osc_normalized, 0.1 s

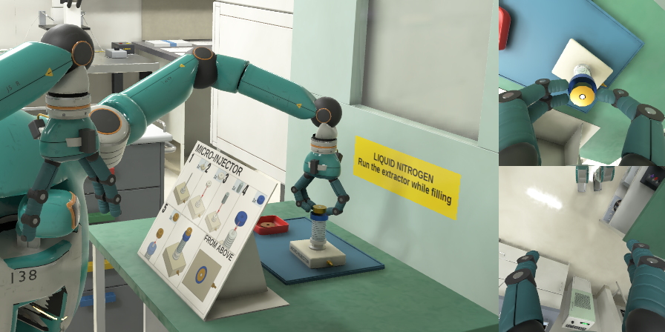R 354 -114 325, 0 0 -100, 0 100 0, 126, tips 0 -75 146, 12 74 147, -12 74 147. L 282 681 121, 0 0 -100, 100 0 0, 35, tips 0 27 129, 12 -25 131, -12 -25 131. Base. Camera 1189 -831 696, -57 78 -26, 80 60 3

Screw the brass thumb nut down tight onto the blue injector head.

[0.000, 0.000, 0.000, 0.000, 0.000, 0.000, -1.00, 0.000, 0.000, 0.000, 0.000, 0.000, 0.000, 0.000, 0.000, 0.000, 0.004, -0.004, 0.000, 0.001, 0.000, 0.350, 0.43, 0.000, 0.000, 0.000, 0.000, 0.000, 0.000, 0.000, 0.000, 0.000, 0.000, 0.000, 0.000]
